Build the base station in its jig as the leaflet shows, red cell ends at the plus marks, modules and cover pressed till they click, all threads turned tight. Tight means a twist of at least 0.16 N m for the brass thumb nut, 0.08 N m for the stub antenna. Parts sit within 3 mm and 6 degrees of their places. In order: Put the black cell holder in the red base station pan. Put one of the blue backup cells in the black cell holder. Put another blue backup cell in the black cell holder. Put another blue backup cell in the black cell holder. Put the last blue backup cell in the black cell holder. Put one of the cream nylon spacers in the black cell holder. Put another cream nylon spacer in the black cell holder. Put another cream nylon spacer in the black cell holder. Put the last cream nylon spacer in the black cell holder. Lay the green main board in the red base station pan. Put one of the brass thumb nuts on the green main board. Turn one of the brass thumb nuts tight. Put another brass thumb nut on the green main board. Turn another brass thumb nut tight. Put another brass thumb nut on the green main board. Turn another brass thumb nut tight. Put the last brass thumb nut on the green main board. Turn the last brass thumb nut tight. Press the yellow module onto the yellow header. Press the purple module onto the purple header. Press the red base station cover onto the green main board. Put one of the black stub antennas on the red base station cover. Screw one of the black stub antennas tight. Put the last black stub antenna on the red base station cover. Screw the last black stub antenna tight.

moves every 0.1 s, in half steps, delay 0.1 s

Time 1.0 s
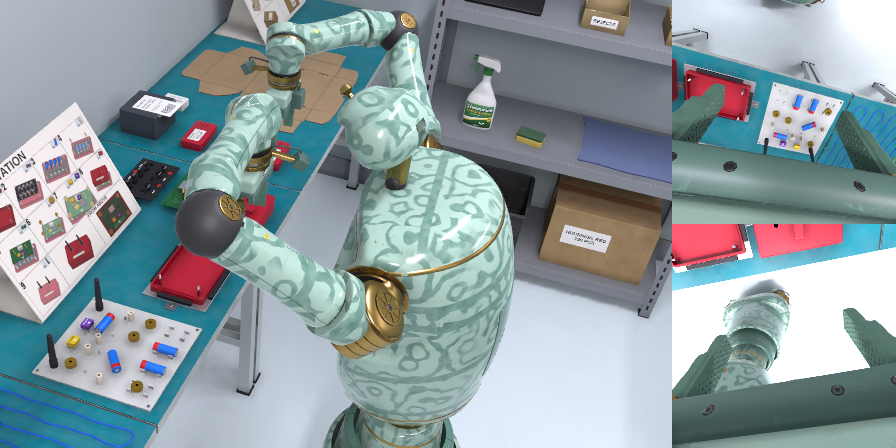C538 R491732621500600501525499597110e551683661 L481727539500600499475499403110e473672467

hold
R501494498 L503494500
R503480500e495500506 L503482500e511476498
R503466500e496492509 L504466498e520456497
R506454499e496478505 L506454499e524446498
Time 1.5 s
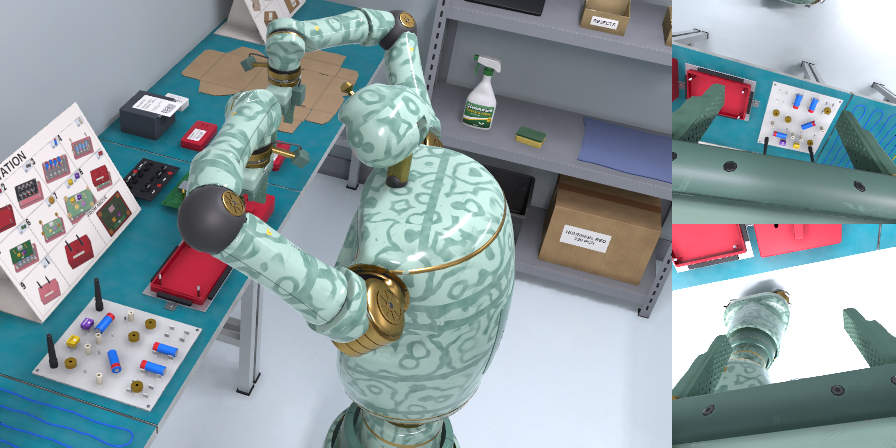C538 R491729621500600501525500597110e550683661 L481724539500600499475500403110e474670467

R504446498502500501500e497472500 L504446498e524448498
R500448500e498468499 L500446500e514456498
R500454500e501464498 L500452500e514454501
R500456500e501464498 L500458500e520448500
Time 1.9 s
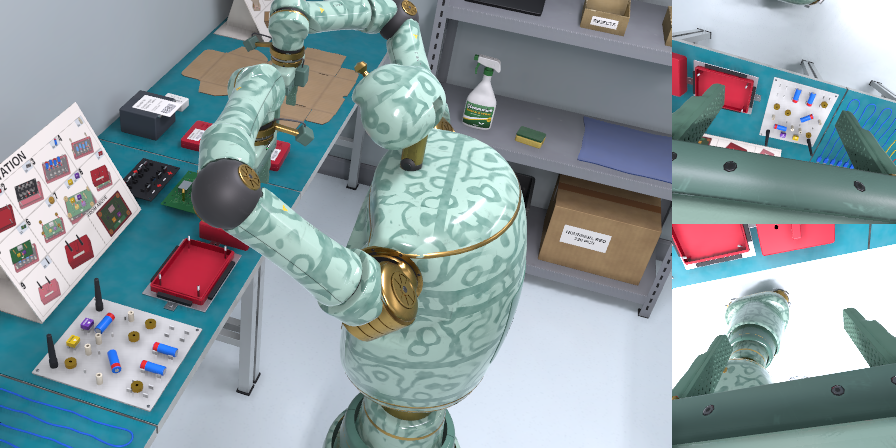C538 R492716621499600501525499597110e550675662 L482712539500600500475500403110e479656466

R500456500e500464497 L500456500e520448500
R500458500e500464497 L500456500e520448500
R498460499e500464497 L500460500e517452500
R498468499498500499500e498470499 L500466500e510458500
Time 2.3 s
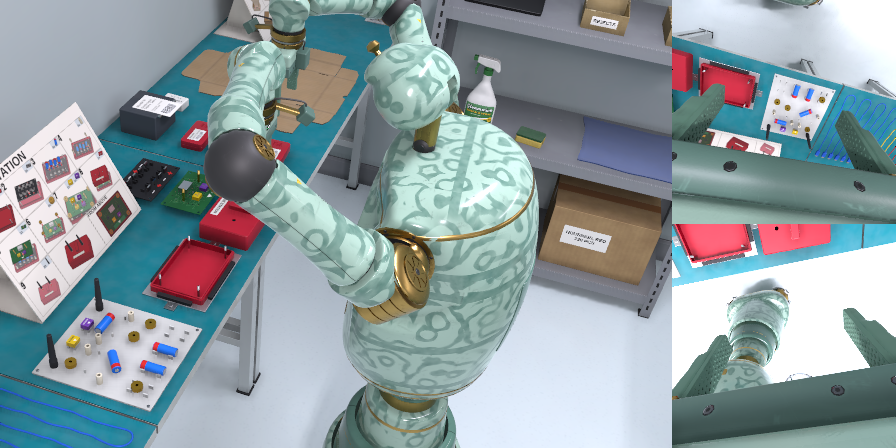C538 R492706621500600501525499597110e549666661 L482702539500600500475500403110e483644466

R500482500e499482502 L498480499e504472501
R499494502e499496502 L497494500e502488501
hold
hold
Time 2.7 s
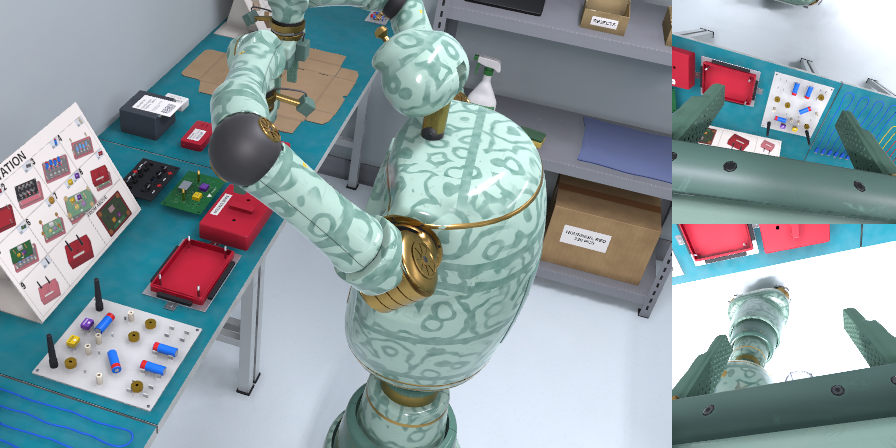C538 R491705621500600501525499597110e549665661 L481700539500600499475499403110e484641467

R501496498
hold
B501499500
B503496501
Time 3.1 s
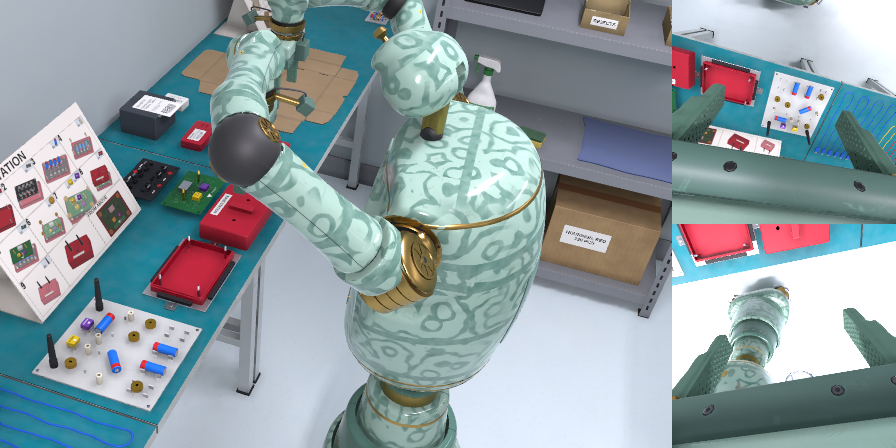C538 R491704621500600501525499597110e549664661 L481700539500600500475500403110e484641467

B507491502
B511486503
B515481505
B519477506
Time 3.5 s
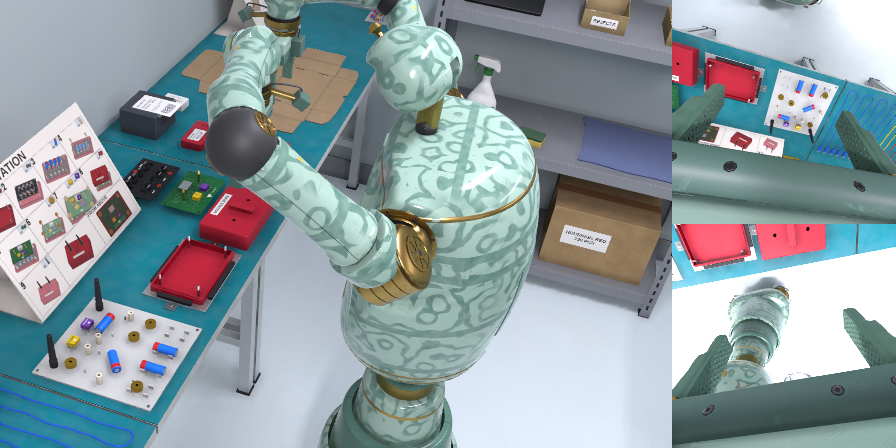C538 R487704627500600501524499597110e544664668 L478700545500600500476500403110e482641473

B522473506
B524470507
B526468508
B527468508
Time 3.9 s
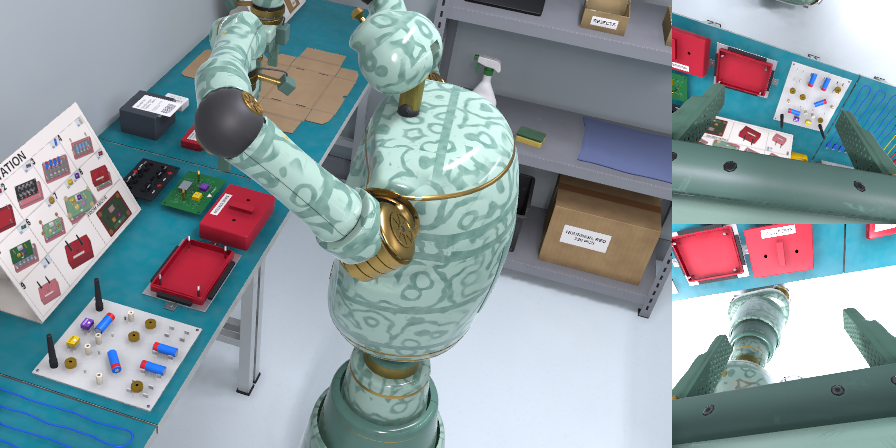C538 R479704639500600501522499597110e537664679 L472700557500600500478500402110e477641482

B526468507
B525468507
B525469507
B523472507
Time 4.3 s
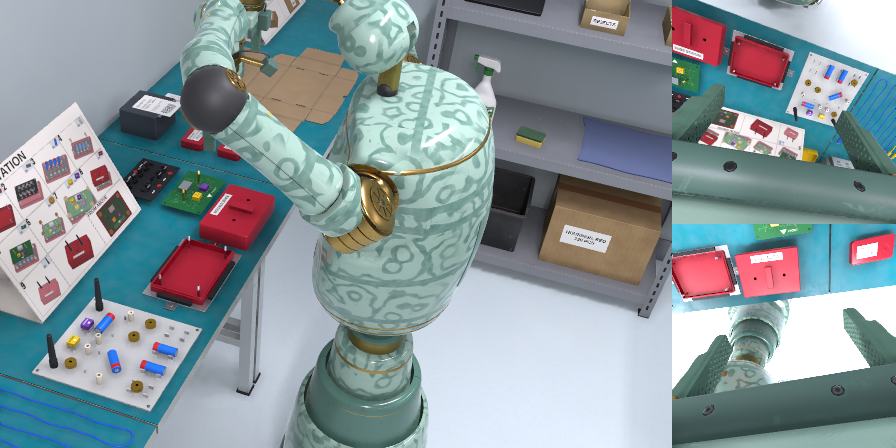C538 R468704655500600501520499598110e523664698 L463700573500600499481499402110e469641500

B520476506
B516480505
B512485504
B508490502
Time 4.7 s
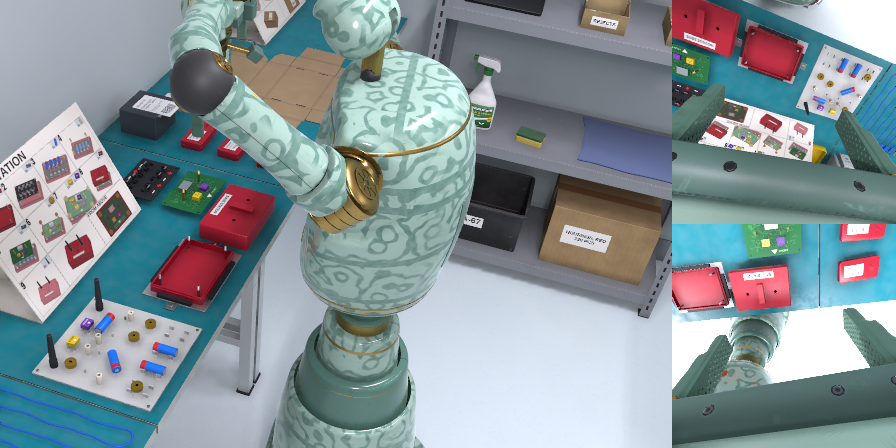C538 R461705663500600500518500598110e517664706 L457700581500600499482499402110e465641508

B504495501
hold
hold
hold
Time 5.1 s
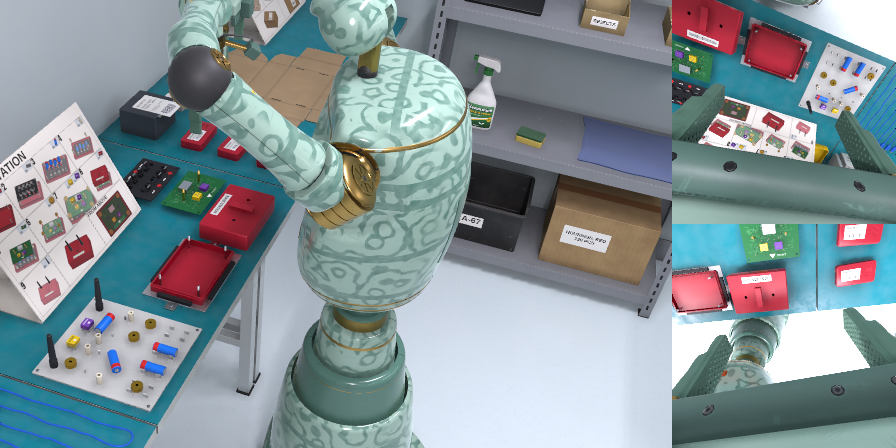C538 R460704665500600501518499598110e515664709 L456700583500600499482499402110e464641510

hold
R495508504500516500500 L499514492500500500496
R489520505500534500496 L496534478500502500487
R481534506500558500500 L489558460
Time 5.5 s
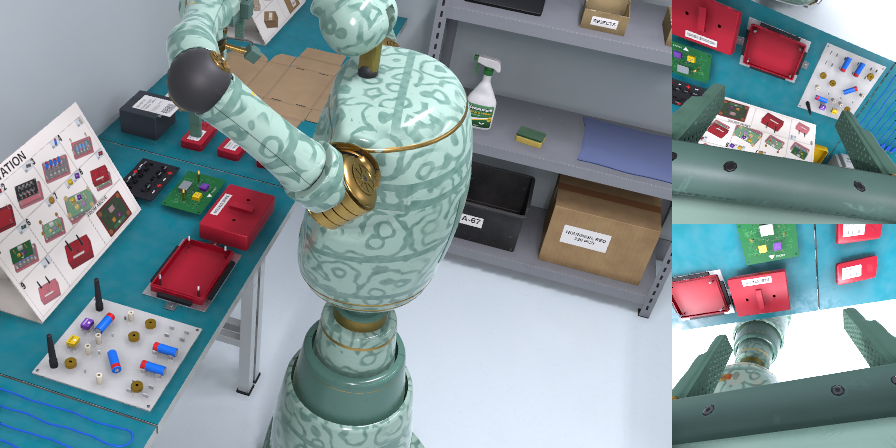C538 R459707666500600501531499595106e514666709 L456704580500600499482499402110e463643508

R471544509500578500500 L486578448500502500475
R466554513500592500500 L483594441500502500500
R465560514500602500494 L484602437500504500473
R464560516500606500500 L484604434
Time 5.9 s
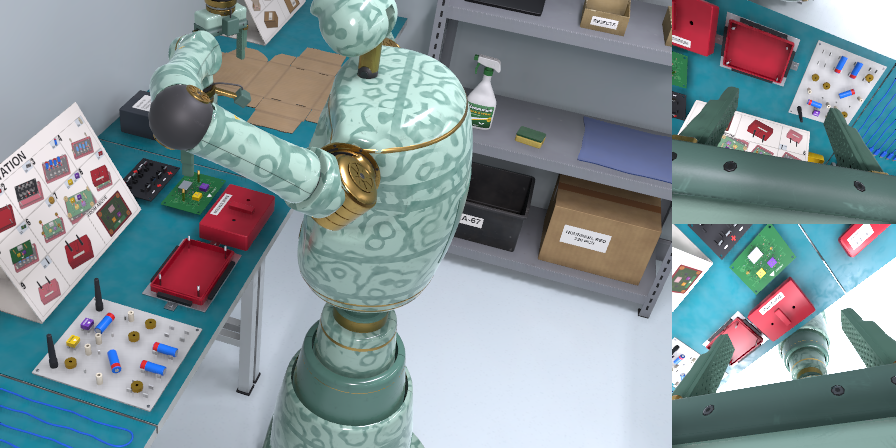C538 R452718668501600501584499554100e509672710 L452724568500600499480500402075e457655496

R465558514500604500500 L485602432502504501488
R465558514500602503500 L485602435
R465560514500604503494 L485602435500504500489
R464560516500606500500 L484604434
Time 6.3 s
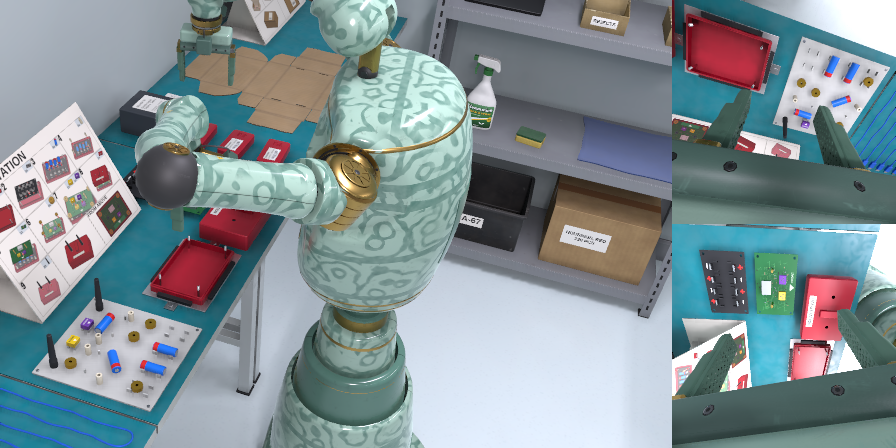C538 R444732672500600500597500477094e505680710 L449748553501600500477500403052e456672483

R464560516500604500500 L484602434499502502490
R463560513500604500500 L484600437499502502500
R465560514500606500493 L486598441499504502492
R464560516502604501500 L486592448
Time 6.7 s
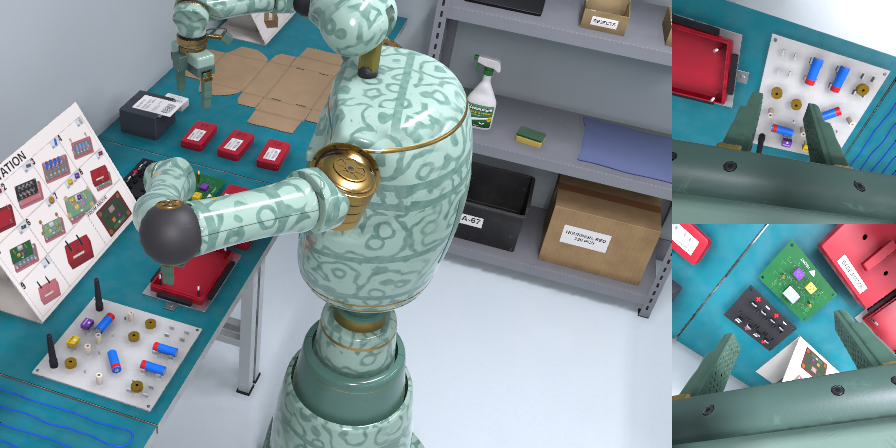C538 R435745675501600500551500414087e499689708 L446770539501600500474500403034e459688473

R464562516502604501500 L487590453502502501495
R463560513499604502500 L488584462
R462560515499606502494 L491578469
R464558516500604500500 L494560481
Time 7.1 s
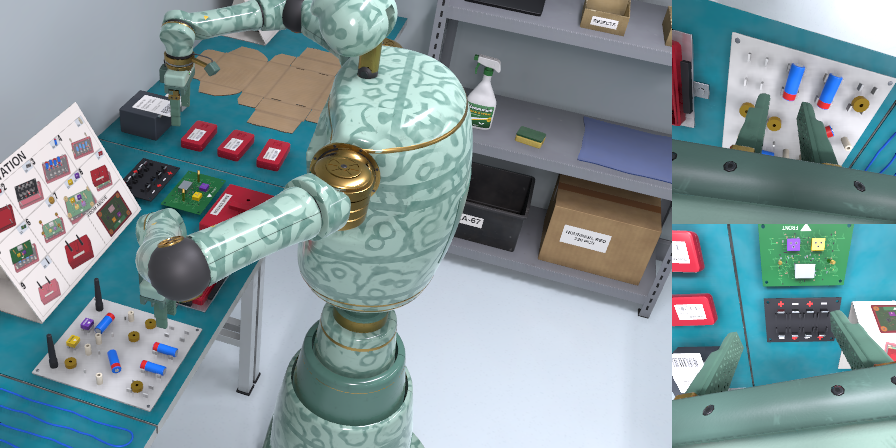C538 R427759678501600500472500404081e494699705 L443790530501600500473501404029e462698469

R464560516500602500500 L496544492
R465560514500604500500 L498526499499500502500
R465558514502604501491 L500510500
R465560514500600500500
